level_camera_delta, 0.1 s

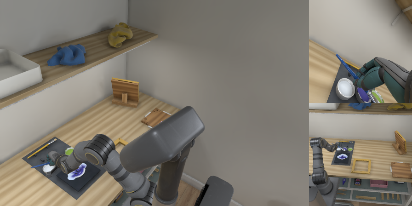R -441 967 755, -42 89 17, -55 -40 73, 6, tips 13 30 104, 17 48 105, 3 48 105. Base. Camera 1049, 6 58 81, 99 -10 0

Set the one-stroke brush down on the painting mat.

R469515554513480496494t500510497i500495498m500496498
